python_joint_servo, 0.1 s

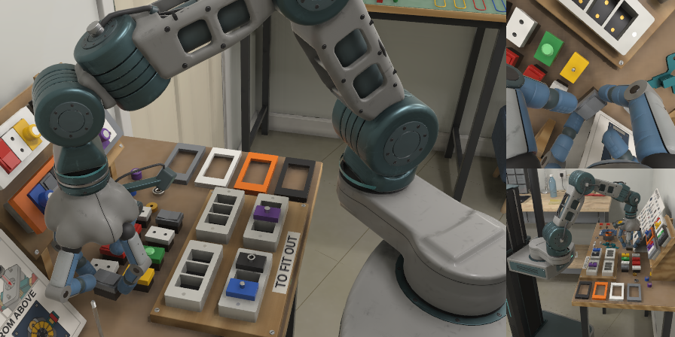R joints 25 -77 25 96 0 60 -48, 463 249 914, 0 0 -100, -17 98 0, 48, tips 0 -33 129, 28 0 159, 0 34 127, -27 0 159. Torso joints 554. Base. Camera 37 584 1453, 41 -70 -58, -86 -51 0
arm.servo_j([0.438, -1.340, 0.428, 1.671, 0.000, 1.042, -0.842])
arm.gripper.move(0.048)
arm.move_thumb(0.000, -0.033, 0.129)
arm.move_index(0.028, 0.000, 0.159)
arm.move_middle(0.000, 0.034, 0.127)
arm.move_ring(-0.027, 0.000, 0.159)
torso.move(0.554)
base.move(0.000, 0.000, 0.000)

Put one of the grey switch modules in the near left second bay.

arm.servo_j([0.452, -1.372, 0.355, 1.704, 0.000, 1.080, -0.842])
arm.move_index(0.021, 0.000, 0.157)
arm.move_middle(0.000, 0.033, 0.128)
arm.move_ring(-0.021, 0.000, 0.157)
